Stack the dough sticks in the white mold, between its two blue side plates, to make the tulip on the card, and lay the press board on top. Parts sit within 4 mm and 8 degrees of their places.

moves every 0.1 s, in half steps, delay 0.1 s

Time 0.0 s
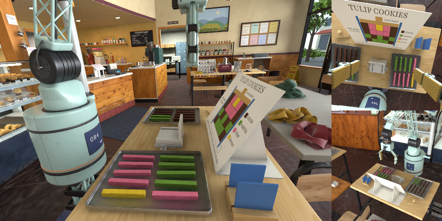C520 R521513392500600500484500401176e432355417

hold
B500498501
B500493504
B500487508
B500480511
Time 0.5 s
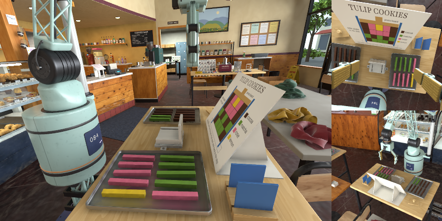C520 R521513391500600500485500401176e432355416

B500473515
B499466519
B498459522
B498454525
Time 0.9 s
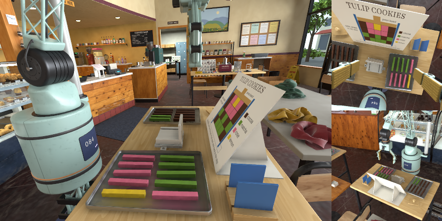C520 R521513386500600500490499401176e431355407

B497449529
B495445531
B494440533
B492437535
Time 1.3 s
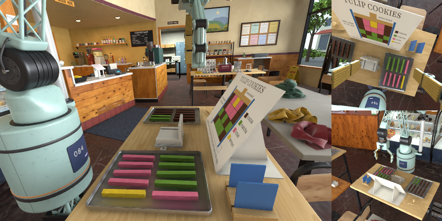C520 R520513377500600499499499400176e428355391

B489434537
B487432538
B485430538
B483430539
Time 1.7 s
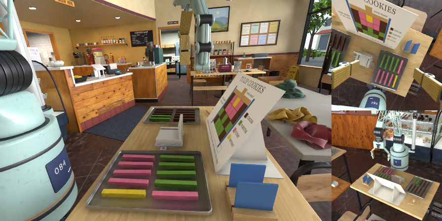C520 R517513366500600499508499400176e424355369

B481430539
B479432539
B477434538
B476437537
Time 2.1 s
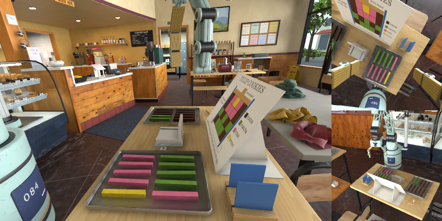C520 R510513352500600499522499402176e419355345

B476440536
B476443534
B475448531
B476454528
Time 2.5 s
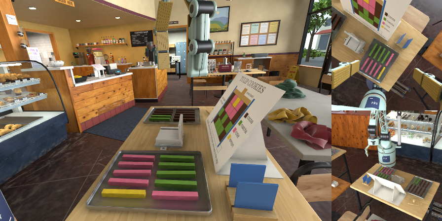C520 R505513342500600499531499405176e414355324

B478458526
B480463524
B482469520
B484475517
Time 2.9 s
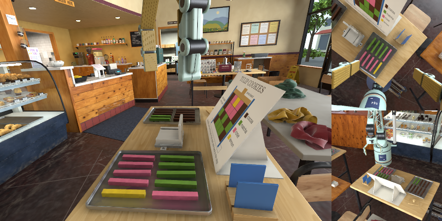C520 R498513332500600500539500408176e409355307

B488481513
B492487509
B495493505
hold
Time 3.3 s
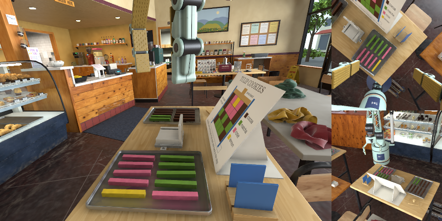C520 R495513328500600500542500409176e407355299

hold
hold
hold
hold
hold
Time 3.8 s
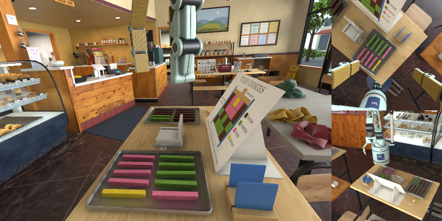C520 R495513328500600500542500409176e407355299

R500506500e500506500
R500518500e500520500
R500534500e500534500
R500546500e503542501
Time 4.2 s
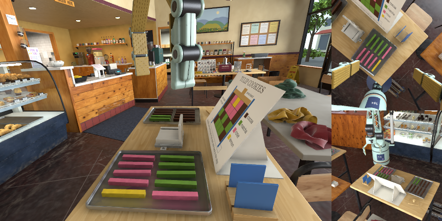C520 R495515328500600500542500409176e407357299

R500554500e505544501
R500550500e504544502
R500544500e500542500
R500538500e497540499
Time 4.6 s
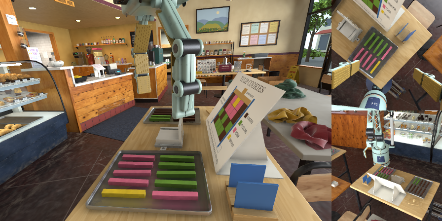C520 R494527328500600500542500409176e408366299

R500538500e497540499
R500540500e500540500
R500540500e500540500
R500534500e496540498
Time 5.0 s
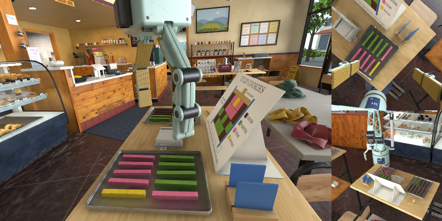C520 R494534328500600500542500409176e408375299

R500520500e492532498
hold
hold
hold
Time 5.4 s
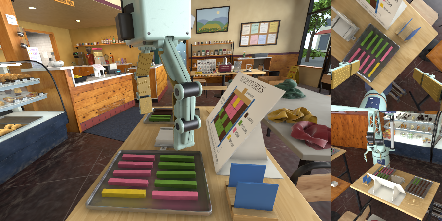C520 R495539328500600500542500409176e406381299

hold
R500502500
R510506501500504500460
R539516503500514500460
